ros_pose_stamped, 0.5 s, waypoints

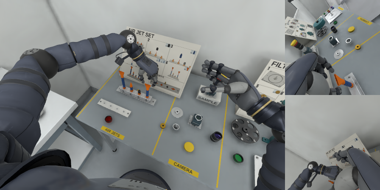R 430 -87 1225, 8 100 -3, 100 -8 -6, 96, tips 15 -12 123, 21 106 124, 4 106 125, -13 107 122, -28 104 102. L 542 110 1009, 0 0 -100, 17 99 0, 24, tips 15 -20 125, 15 -73 125, 7 -43 74, -10 -40 66, -21 -39 59. Base. Head 16 54. Camera 121 19 1500, 56 16 -81, 27 -96 0
right_pose: {position: {x: 0.4298, y: -0.0869, z: 1.2247}, orientation: {x: -0.541, y: -0.471, z: -0.499, w: 0.486}}
right_gripper: {position: 0.0960}
right_thumb: {thumb_x: 0.0149, thumb_y: -0.0120, thumb_z: 0.1231}
right_index: {index_x: 0.0211, index_y: 0.1056, index_z: 0.1242}
right_middle: {middle_x: 0.0039, middle_y: 0.1063, middle_z: 0.1253}
right_ring: {ring_x: -0.0125, ring_y: 0.1067, ring_z: 0.1216}
right_little: {little_x: -0.0281, little_y: 0.1044, little_z: 0.1022}
left_pose: {position: {x: 0.5416, y: 0.1096, z: 1.0094}, orientation: {x: -0.085, y: -0.996, z: 0.001, w: 0.000}}
left_gripper: {position: 0.0235}
left_thumb: {thumb_x: 0.0146, thumb_y: -0.0199, thumb_z: 0.1248}
left_index: {index_x: 0.0150, index_y: -0.0734, index_z: 0.1255}
left_middle: {middle_x: 0.0067, middle_y: -0.0434, middle_z: 0.0737}
left_ring: {ring_x: -0.0098, ring_y: -0.0404, ring_z: 0.0663}
left_little: {little_x: -0.0211, little_y: -0.0392, little_z: 0.0594}
base: {forward: 0.0000, left: 0.0000, turn_left: 0.000}
head: {pan: 0.275, tilt: 0.944}

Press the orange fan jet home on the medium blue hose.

right_pose: {position: {x: 0.4296, y: -0.0864, z: 1.2249}, orientation: {x: -0.541, y: -0.472, z: -0.499, w: 0.486}}
left_pose: {position: {x: 0.5412, y: 0.1095, z: 0.9892}, orientation: {x: -0.084, y: -0.996, z: 0.001, w: 0.000}}
left_gripper: {position: 0.0236}
left_thumb: {thumb_x: 0.0150, thumb_y: -0.0197, thumb_z: 0.1248}
left_index: {index_x: 0.0150, index_y: -0.0732, index_z: 0.1255}
left_middle: {middle_x: 0.0067, middle_y: -0.0435, middle_z: 0.0738}
left_ring: {ring_x: -0.0099, ring_y: -0.0405, ring_z: 0.0663}
left_little: {little_x: -0.0213, little_y: -0.0397, little_z: 0.0591}
base: {forward: 0.0001, left: 0.0000, turn_left: 0.000}
